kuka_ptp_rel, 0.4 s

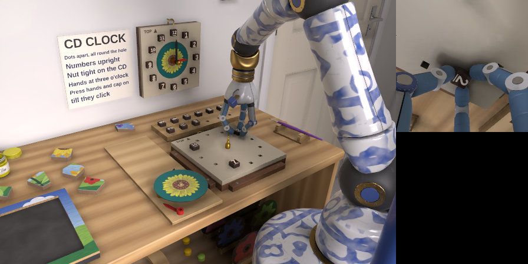R joints -27 22 -43 107 18 59 -27, 475 -58 44, -2 1 -100, 100 5 -1, 21, tips 0 -18 146, 17 9 146, -15 9 146. Torso joints 378. Base. Camera -166 559 489, 71 -53 -46, -58 -81 3

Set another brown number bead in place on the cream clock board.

GRIP(23.7)
SET_thumb({thumb_x 0.0, thumb_y -2.3, thumb_z 0.8})
SET_index({index_x 7.1, index_y 2.5, index_z 2.1})
SET_middle({middle_x -5.7, middle_y 1.0, middle_z 1.3})
